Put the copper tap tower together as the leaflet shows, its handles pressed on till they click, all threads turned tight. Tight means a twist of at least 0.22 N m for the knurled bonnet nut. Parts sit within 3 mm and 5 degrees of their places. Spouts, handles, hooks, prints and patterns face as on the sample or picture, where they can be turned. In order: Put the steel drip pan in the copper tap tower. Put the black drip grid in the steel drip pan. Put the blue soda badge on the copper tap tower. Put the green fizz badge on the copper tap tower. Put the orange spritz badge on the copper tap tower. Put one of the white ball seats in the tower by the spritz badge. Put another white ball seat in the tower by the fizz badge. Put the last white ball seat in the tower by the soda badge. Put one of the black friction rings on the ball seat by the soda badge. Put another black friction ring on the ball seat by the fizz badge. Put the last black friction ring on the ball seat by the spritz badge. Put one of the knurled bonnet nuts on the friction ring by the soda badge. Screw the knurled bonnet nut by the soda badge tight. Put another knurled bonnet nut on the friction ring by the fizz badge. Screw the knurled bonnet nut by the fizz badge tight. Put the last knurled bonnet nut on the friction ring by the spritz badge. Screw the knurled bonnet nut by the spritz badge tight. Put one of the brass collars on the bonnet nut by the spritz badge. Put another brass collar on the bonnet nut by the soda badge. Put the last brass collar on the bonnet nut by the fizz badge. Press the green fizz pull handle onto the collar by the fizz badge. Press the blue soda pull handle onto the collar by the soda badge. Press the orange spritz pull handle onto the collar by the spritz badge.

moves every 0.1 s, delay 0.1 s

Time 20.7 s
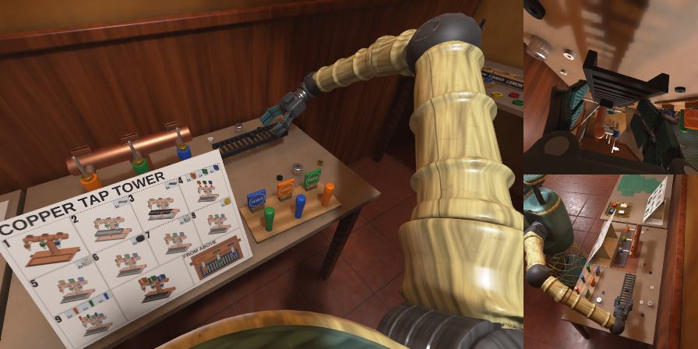C545 R502627442428553455553500415078e585535371

R469498458499497501500e500481492
R469499458499497500500
R467499458
R467498458499498500500
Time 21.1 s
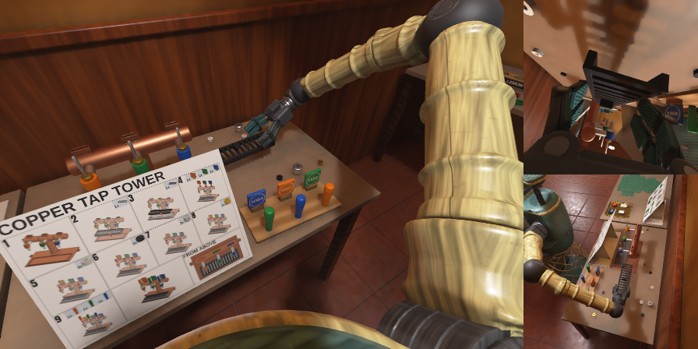C545 R489626423430553453556500417078e585526368

R468499459499497500500
R468499459e491487497
R467499460500498500500
R467498461
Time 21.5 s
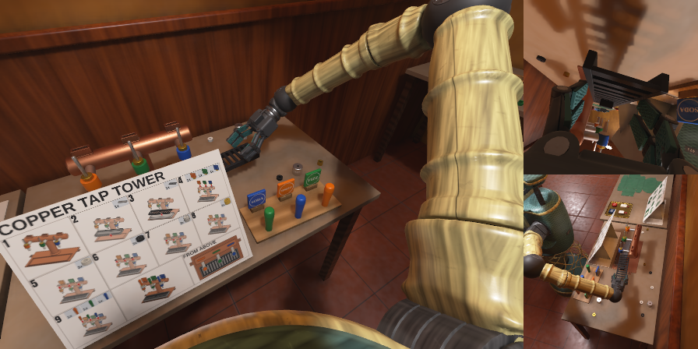C545 R475626405432553450558499419078e582521366

R468499464
R469500468499501501500
R468500469500502501500e488495501
R465501468500502500500e484493501
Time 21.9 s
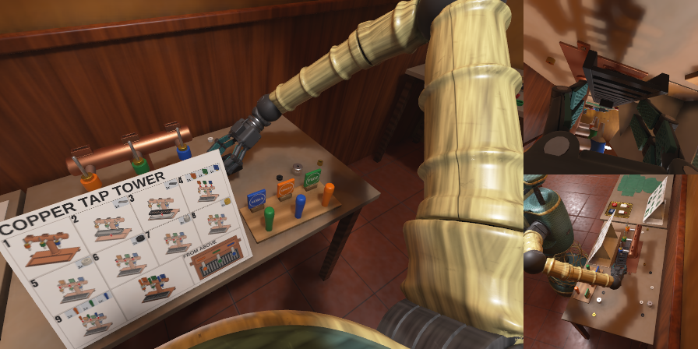C545 R461626390431553451558499418078e577518366

R463502467501503500500e483495501
R463503468501504500500
R466503471501503499500
R470504476501503499500
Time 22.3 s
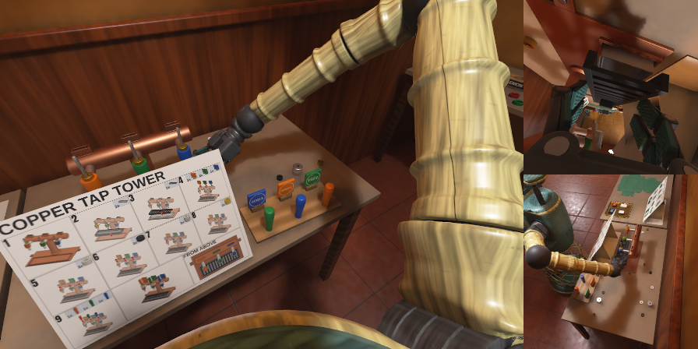C545 R445627376430555455554500416078e569515366

R477504482501503499500
R486502489
R494500495
hold
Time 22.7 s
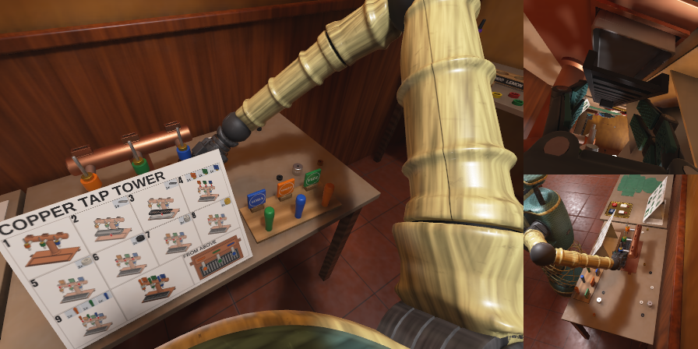C545 R439629371429556458551500414078e565515367

hold
hold
R500503500
R500507500
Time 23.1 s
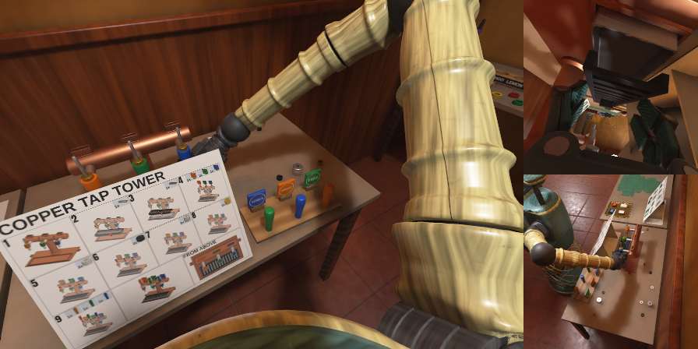C545 R439629371429556458551500414078e565516368

R500511500500501500500
R500513500
R500514500e498509506
R500513500e497509505
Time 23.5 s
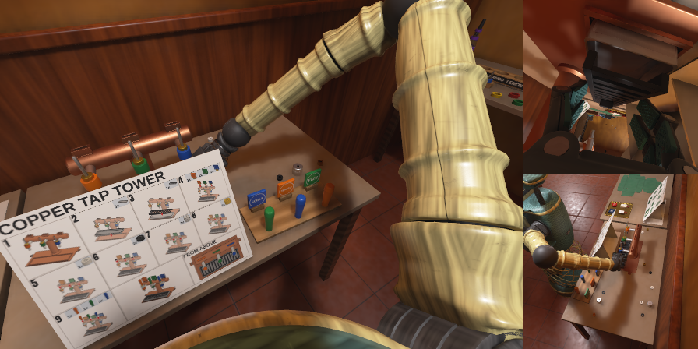C545 R439635371429557458551500414078e565520370

R500509500
hold
hold
hold
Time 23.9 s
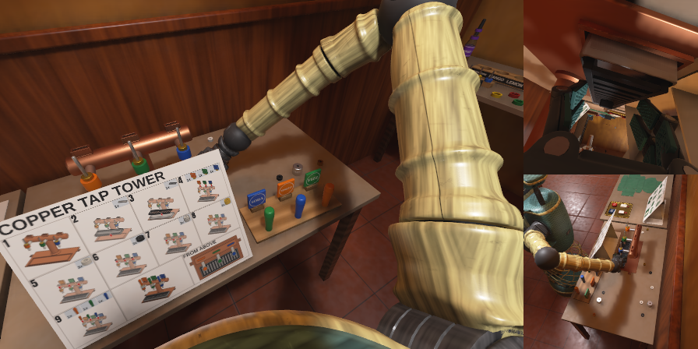C545 R439637371429556458551500414078e564521370

R500499499500500500516
hold
hold
hold
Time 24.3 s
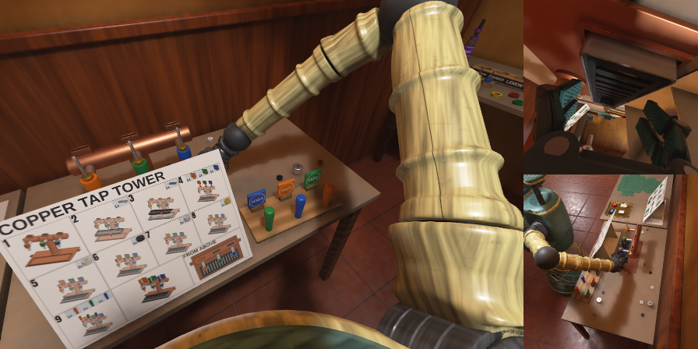C545 R439637371429556458551500414094e564521370

hold
hold
R503493502
R507485504
R515479506501500498500
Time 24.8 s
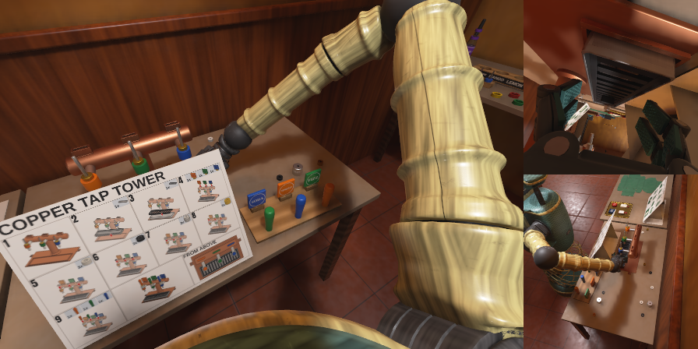C545 R440634372429556458551500414094e566519369

R522477507502500496500
R526481506503501492500
R527487503504501489460e490457474
R527492500505500487460e482455472
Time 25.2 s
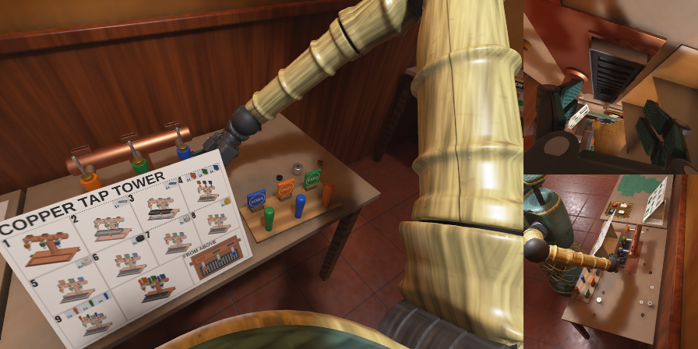C545 R451626374434565462550499413093e567504360

R527494497506500486460e479456469
R529493494507500485460e475454464
R531492492508501484479e470452459
R531491490509501483500
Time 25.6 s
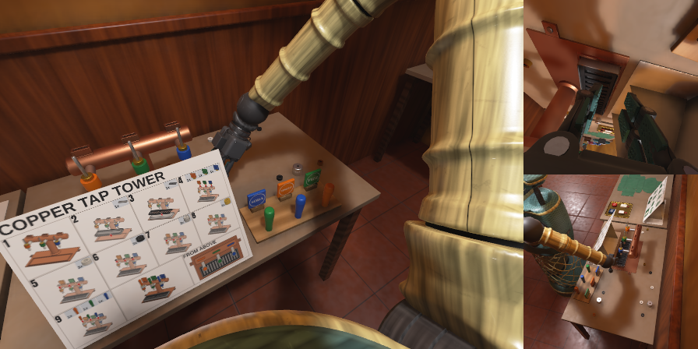C545 R464623372449581470548498412032e558485345

R531491489510500483500
R532490490510500483500
R532490489509500483500
R532490489509500482500
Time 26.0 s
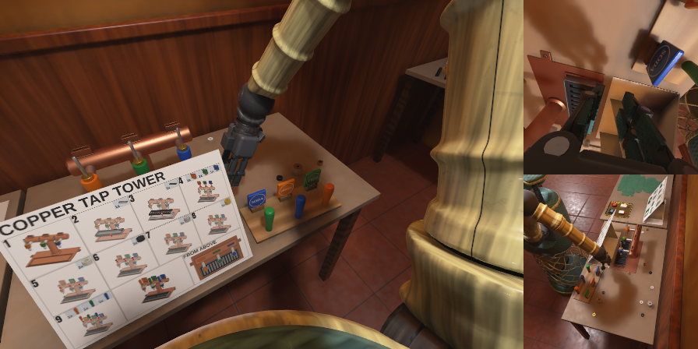C545 R477619368470594483547499412032e544468324

R531491489509500483500
R529493489509501484500e449481449
R527496491508501485500e450488454
R520503493506500488500e459496470
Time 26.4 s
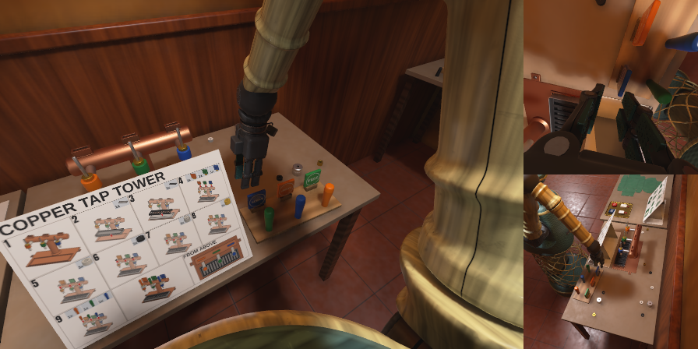C544 R490616364492600496546500411032e525460303

R514510495505500492500
R508515498503500495500
R503515499
R500509500
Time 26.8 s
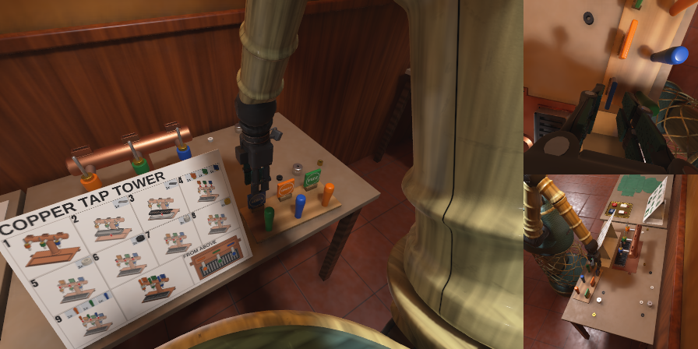C545 R494621363500600501546501411032e516461302

hold
hold
R500499499
R500501500
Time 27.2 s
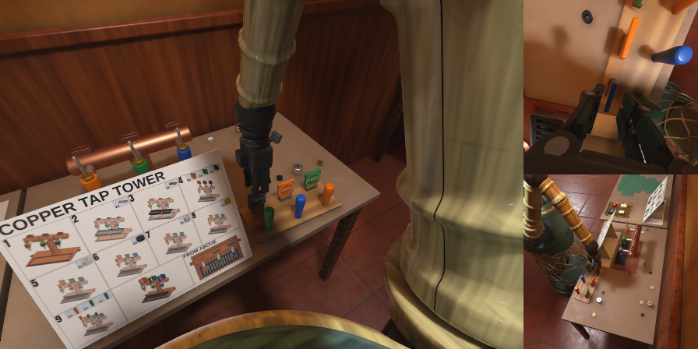C545 R494622363500600501546500411032e515461302

R500507500
R499513500
R499517500
R500519500
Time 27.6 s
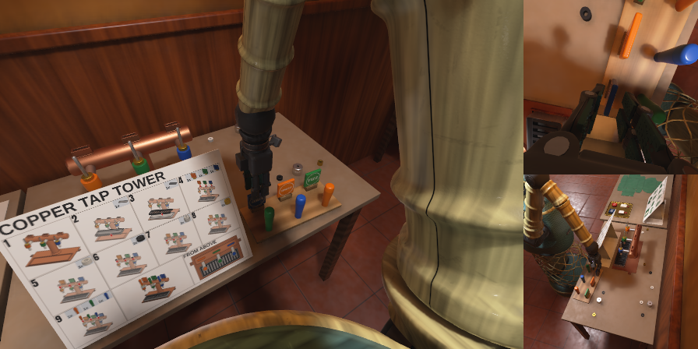C545 R494627363500600500546500411032e514464307

R500517500
R500514500
R500507499
hold
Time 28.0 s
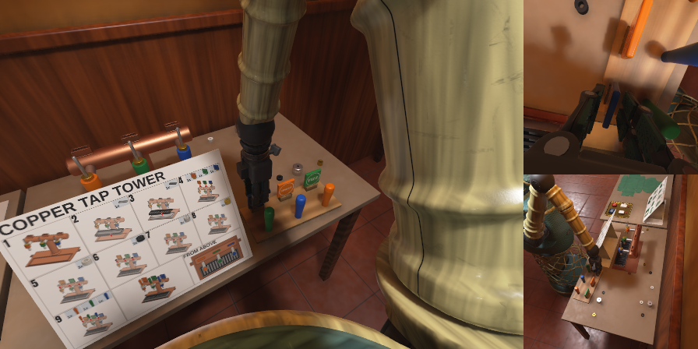C545 R494633363500600500546500411032e513467312

hold
R499500500500500500468
hold
R500500500
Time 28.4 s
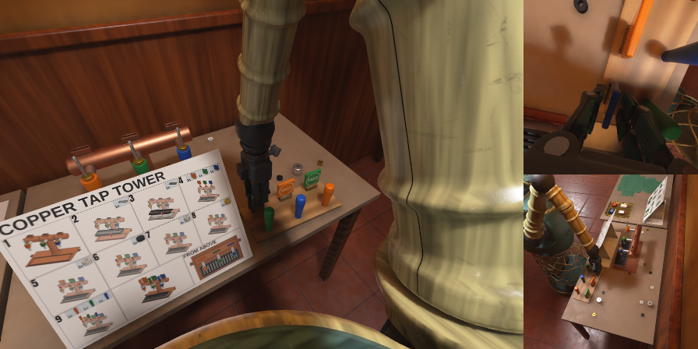C545 R494633363500600500546500411011e512467312

hold
hold
hold
R500492500
R499484500e500492484
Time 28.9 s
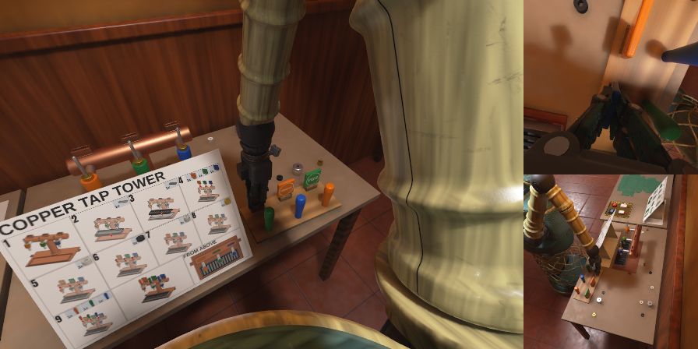C545 R494633363500600500546500411009e513466311

R497475501
R493468504
R486463510499499500500
R478461516499499501500
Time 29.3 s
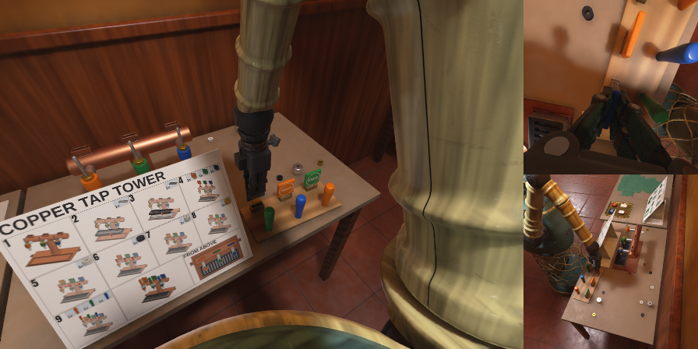C545 R492621364500600501546501411009e514461301

R472462520499499501500
R469464521e492498488
R467465521500499500500e488500490
R466466521e489501494
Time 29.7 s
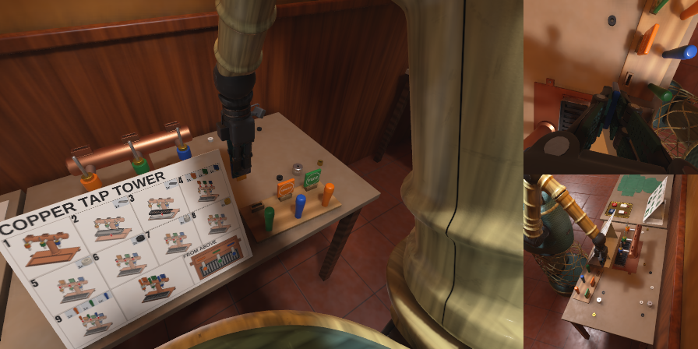C545 R479605372499600499547500412009e512460295

R465468520500499500500e488502496
R465469520500498501500e487504498
R464469520e486505500
R463470519501499500500e485506502
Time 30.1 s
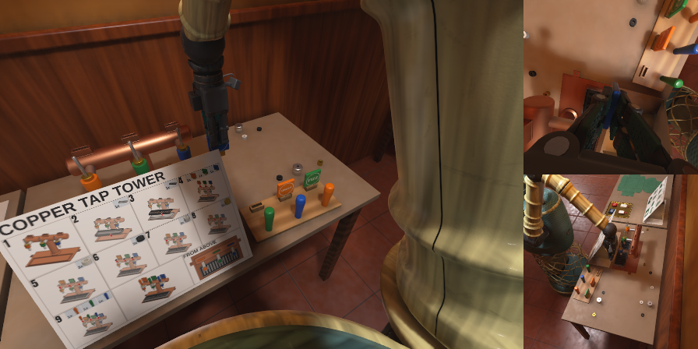C545 R464590381499600499550500413009e506461293

R461471519e487507505
R460472518500499500500e497507514
R460474518500499500500e496508517
R462477518501499500500e490509514
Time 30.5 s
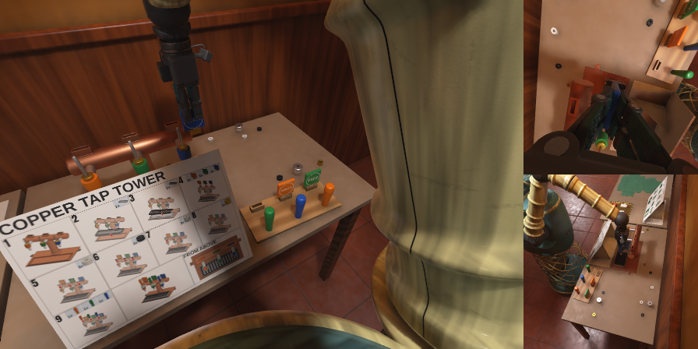C545 R447578389500600499551499414009e502465298

R466484514e492509516
R472491510e499508518
R485501507e500506514
R493506504
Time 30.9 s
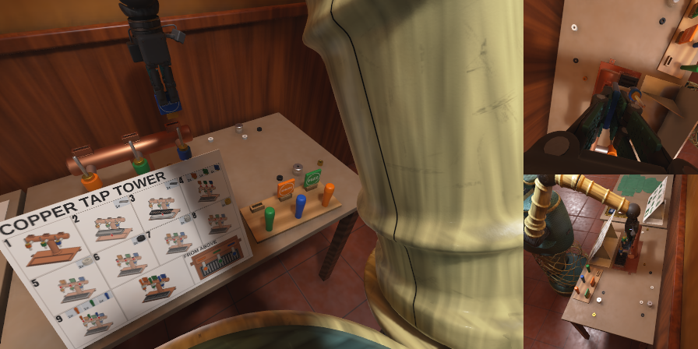C545 R433572395501600500551500414009e499468304

R497505500
hold
R501500500
hold
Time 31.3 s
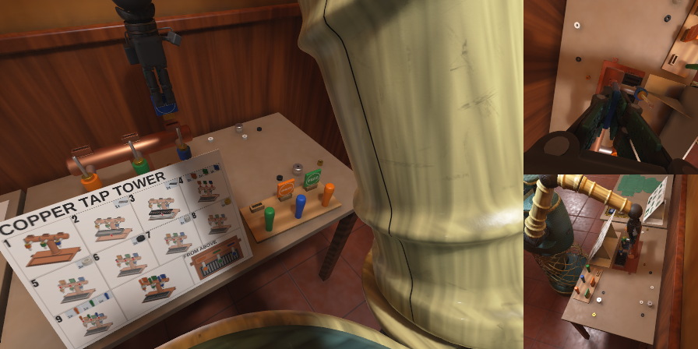C545 R432574395500600500551500414009e499469305

hold
hold
R500504499
R500509500
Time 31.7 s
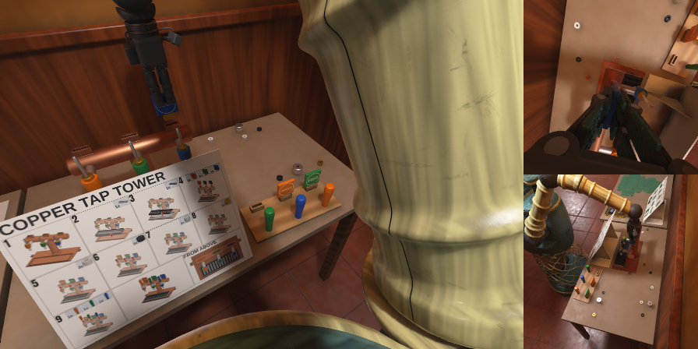C545 R432575395500600500551500414009e499469306

R500512500
R500513500
R500513500
R500511500
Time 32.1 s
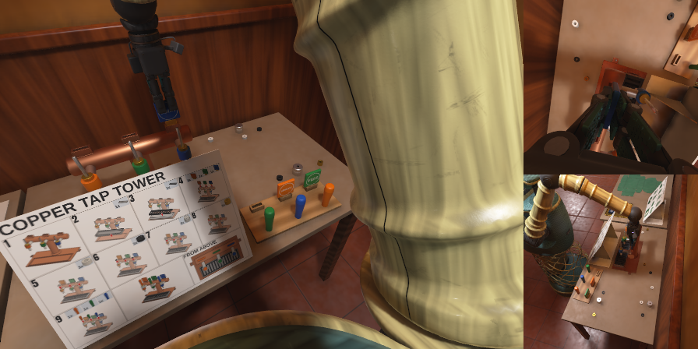C545 R432580395500600500551500414009e498470307

R500507500
hold
hold
hold
R500500499500499500521
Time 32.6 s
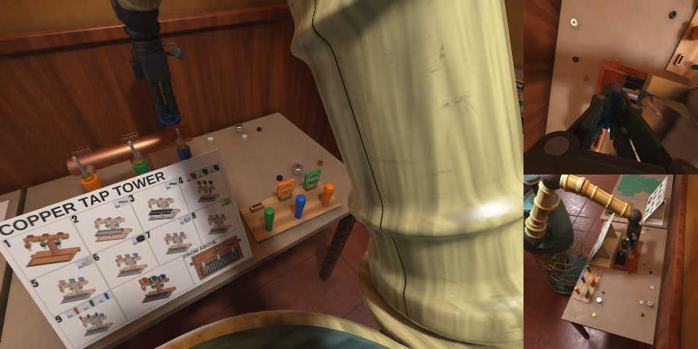C545 R432582395500600500551500414009e497471308

hold
hold
hold
hold
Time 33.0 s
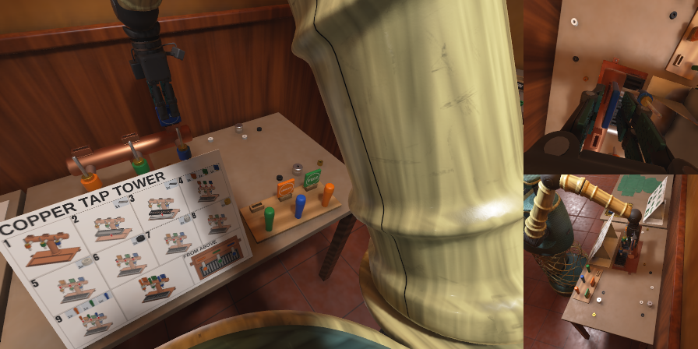C545 R432582395500600500552500415030e498471308

hold
R500489500
R499478500
R499469499
R500466499e504493489
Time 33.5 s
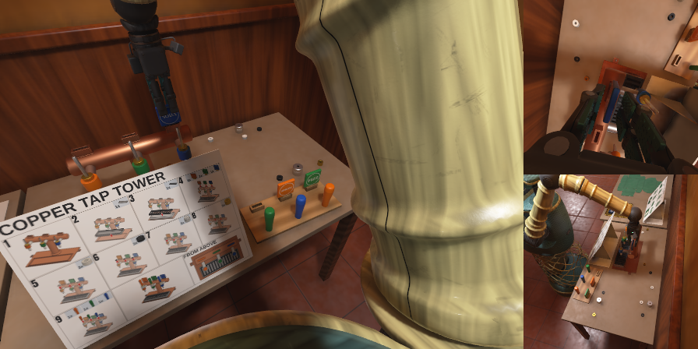C545 R432576395500600500552500415030e499469306

R500471500
R500481500
R500492500
R500498500
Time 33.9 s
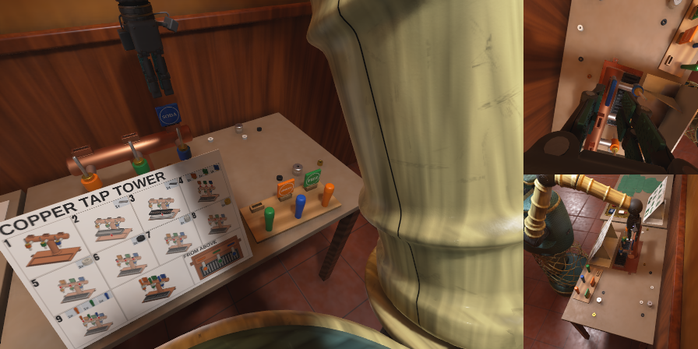C545 R432565395500600500552500415030e501467303

hold
hold
hold
R502500500
R506500502
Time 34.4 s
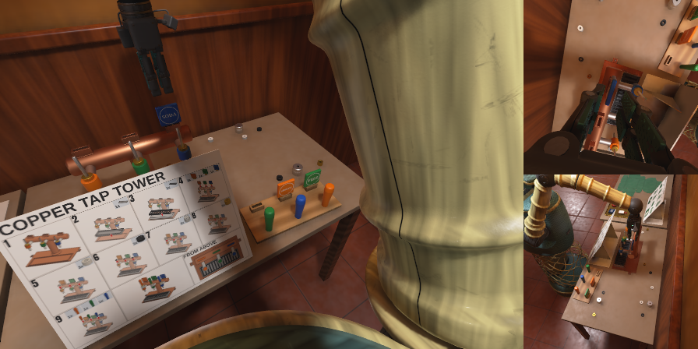C545 R432565395500600500552500415030e501467303

R511500504501501499500
R518500506501502499500e511497503
R523501507500502499500e518496506
R530502509501502499500e520496507
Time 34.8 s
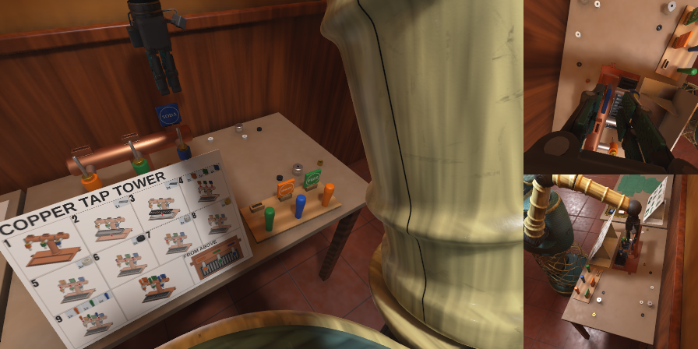C545 R440565398501600501550500413030e506466305

R535503510501503499500e523495506
R539504510501503498500e526495507
R544505510501503498500e529495508
R548507510501504498500e533495508
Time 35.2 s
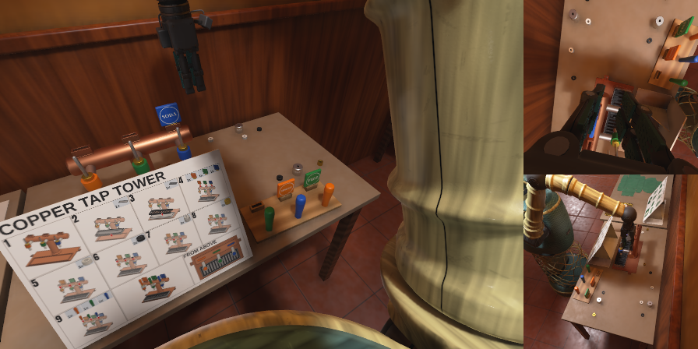C545 R457567402503600502546501411030e517463308

R551509508501504498500e536495508
R552511506500503498500e538496508
R553513505500502498500e540498508
R554516503500503498500e542500508
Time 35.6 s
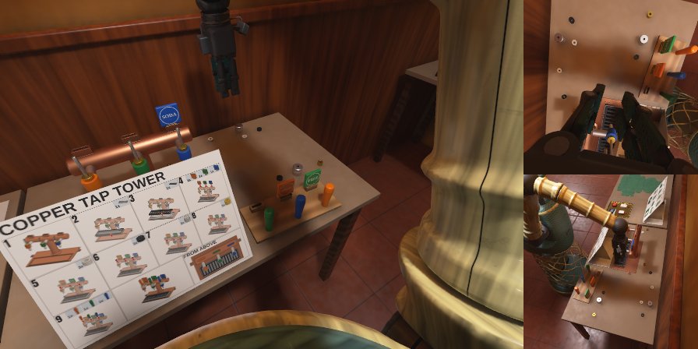C545 R479572406506600503542500409030e534462311

R554518500500503498500e544501507
R552519497e544502506
R550521495500501499500e544503506
R547523493e545506506
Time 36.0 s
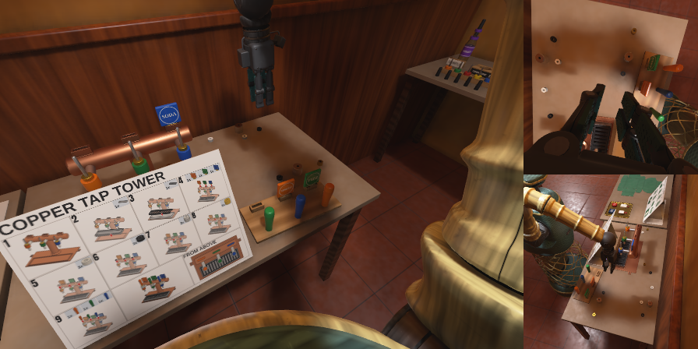C545 R503581405507600503539500408030e554463315

R544525490499500499500e545508506
R540526488e543509505
R536526487499499500500e542510504
R532525486499499501500e541512503
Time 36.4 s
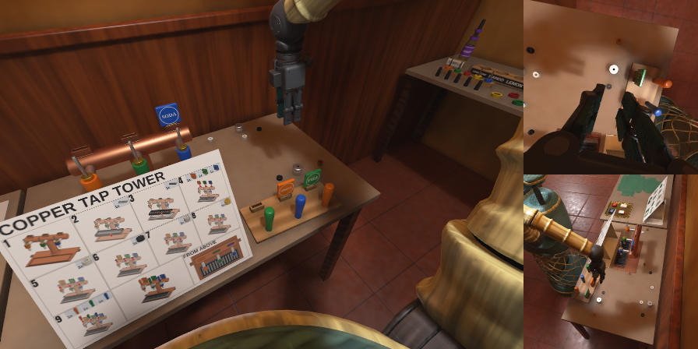C545 R521592401507600502539499408030e574467317

R528525485499499501500e539512502
R524524484499498501500e536513502
R520523484499498502500e534513502
R516521485500498502500e531513502
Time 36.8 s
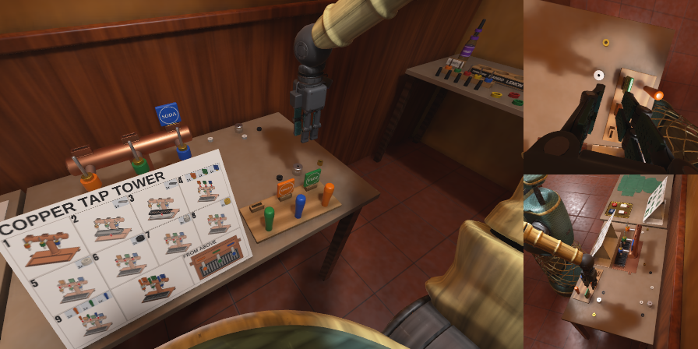C545 R532602394505600501542499409030e590473318

R513519485500498502500e527513501
R510517486499498502500e524512501
R508515488499498502500e521511501
R506512490500498501500e517510501
